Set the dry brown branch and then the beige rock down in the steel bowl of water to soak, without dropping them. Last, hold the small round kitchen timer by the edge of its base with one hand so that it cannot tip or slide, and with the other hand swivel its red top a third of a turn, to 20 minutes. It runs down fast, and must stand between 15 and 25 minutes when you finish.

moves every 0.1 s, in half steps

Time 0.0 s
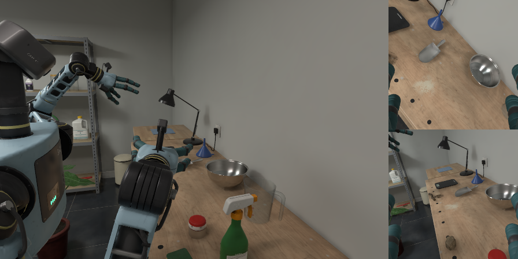C513 R483548379495507600599515504112t519434631i519566631m481566631r481434631e460614306 L424524499560553560580458457112t519566631i519434631m481434631r481566631e337547474

R498500498 L498498498
R498502498 L498502498
R498512498e500514500 L498512498e500514500
R498526498e500528500 L498526498e500528500
R498542498e498544500 L498542498e498544500
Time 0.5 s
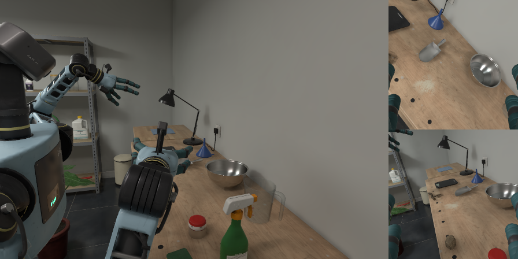C513 R483550379495507600599515504112t519434631i519566631m481566631r481434631e460615306 L424526499560553560580458457112t519566631i519434631m481434631r481566631e337549474

R498556498e492554499 L498556498e495554495
R498560498e492558499 L498560498e495558495
R498560498e494558499 L498558496e497558496
R498556496e498556500 L498554496e500556500
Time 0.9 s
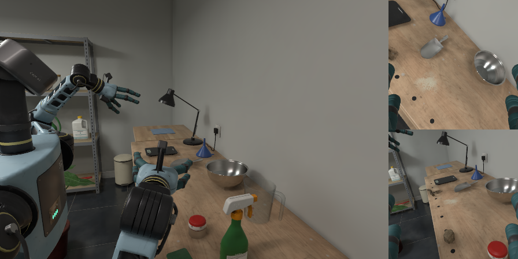C513 R483558379495507600599515504112t519434631i519566631m481566631r481434631e458625306 L424534499560553560580458457112t519566631i519434631m481434631r481566631e336558474

R498554498e500554500 L498552496e500554500
R498552498e500552500 L498552498e500554500
R498552498e500552500 L498552498e500552500
R498550498e500552500 L498550498e500552500
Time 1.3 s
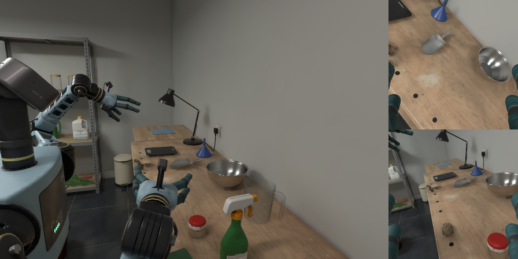C513 R483569379495507600599515504112t519434631i519566631m481566631r481434631e458634306 L424545499560553560580458457112t519566631i519434631m481434631r481566631e336567473

R498550498e502552500 L498550498e500552500
R498550498e502552500 L498550498e502552500
R498552498e502552498 L498552498e500554500
R498554498e500554498 L498552498e500554500
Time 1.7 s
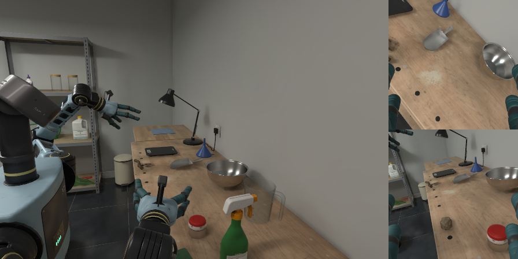C513 R482578379495507600599515504112t519434631i519566631m481566631r481434631e458643306 L424554499560553560580458457112t519566631i519434631m481434631r481566631e336576473

R498550498e504552500 L498548498e502552502
R498540498e512546503 L498538498e507546507
R500524498e512530503 L498524498e507532507
R500510498
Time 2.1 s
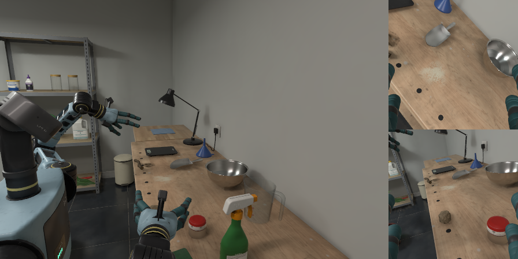C513 R482585379495507600599515504112t519434631i519566631m481566631r481434631e460651306 L424561499560553560580458457112t519566631i519434631m481434631r481566631e337584474

hold
hold
L497506508498496502500t500493500i500507500m500507500r500493500
L497514522496494503500t500488500i500512500m500512500r500488500
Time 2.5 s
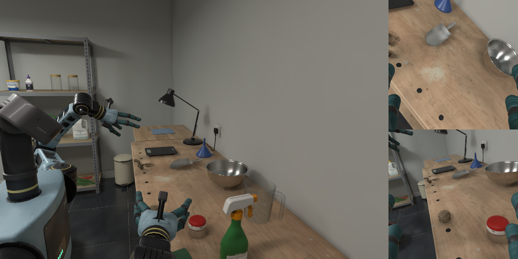C513 R483585379495507600599515504112t519434631i519566631m481566631r481434631e460651306 L424561499560553560580458457112t519565631i519435631m481435631r481565631e337584474

L494530550493486509500t500488500i500512500m500512500r500488500
R498500498 L491542573488480513500t500489500i500511500m500511500r500489500
L490558598484474518500t500489500i500511500m500511500r500489500
L488566613481470520500t500489500i500511500m500511500r500489500
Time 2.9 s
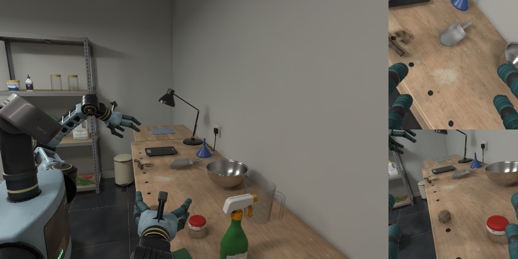C513 R483585379495507600599515504112t519434631i519566631m481566631r481434631e460651306 L423568510550561561587461468085t519550631i519449631m481449631r481551631e337583474

L489572624481466522500t500489500i500511500m500511500r500489500
L489574628481466524500t500489500i500511500m500511500r500489500
L489576628481464524500t500489500i500511500m500511500r500489500
L486576629481464524500t500490500i500511500m500511500r500489500e559492545
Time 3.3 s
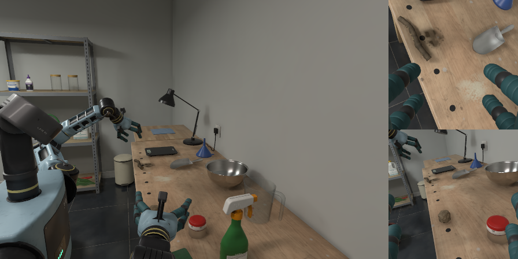C513 R483585379495507600599515504112t519434631i519566631m481566631r481434631e460651306 L421579529532573561594469487062t519538631i519460631m481460631r481540631e342578478

L486576629481464524500t500495500i500506500m500506500r500494500
L488576630481466524500t500496500i500505500m500505500r500495500
L488574630483466524500t500497499i500504499m500504499r500496499
L491572628483466522500t500489498i500515497m500515497r500485497
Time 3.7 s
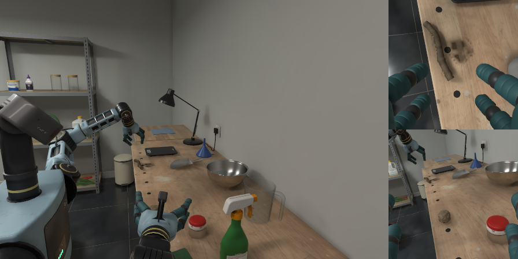C513 R483585379495507600599515504112t519434631i519566631m481566631r481434631e460651306 L418593554507584554598484512045t519530631i519468631m481468631r481532631e356580488

L488570617485468520500t500496499i500506499m500506499r500494499
L488572601486470518500t500502500i500500501m500500501r500500501e658606543
Re498498500 L491560571488476515500i500495501m500495501r500505501e632568522
L499538544492484513500t500504501e594524509
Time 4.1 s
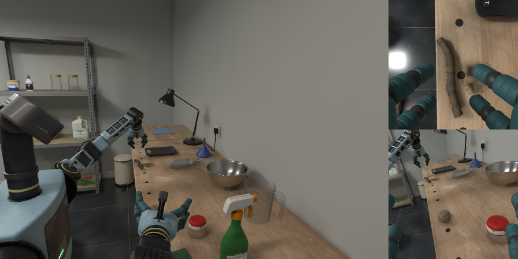C513 R483585379495507600599515504112t519434631i519566631m481566631r481434631e460651306 L415605573491589544596496529038t519528630i519473631m481473631r481527631e380595496

L502514520e550502502
hold
hold
hold
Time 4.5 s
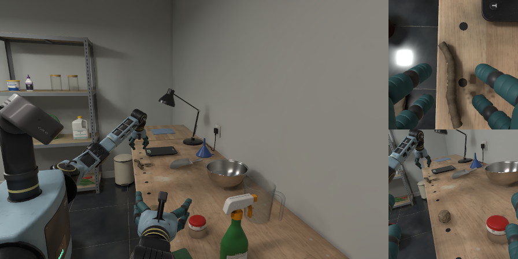C513 R483585379495507600599515504112t519434631i519566631m481566631r481434631e460651306 L416607576486589543595500532042t519529631i519471631m481471631r481529631e386595496

hold
hold
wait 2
L497496496
L495496493
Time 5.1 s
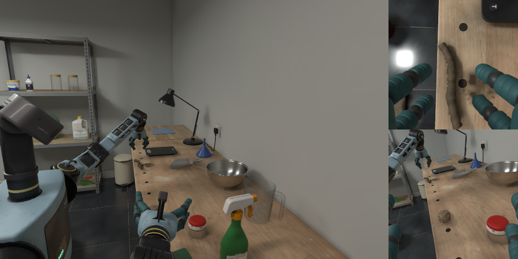C513 R483585379495507600599515504112t519434631i519566631m481566631r481434631e460651306 L416607576486589543595500532042t519529631i519471631m481471631r481529631e386595496

hold
hold
hold
hold
L498510500
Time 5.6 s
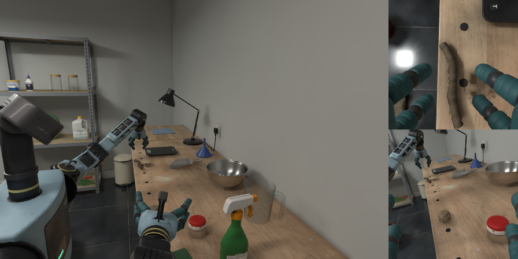C513 R483585379495507600599515504112t519434631i519566631m481566631r481434631e460651306 L415607575486589543595500532042t519529631i519471631m481471631r481529631e385595496

L498524502e482498502
L498552504
L495574507500502500500
L495592509
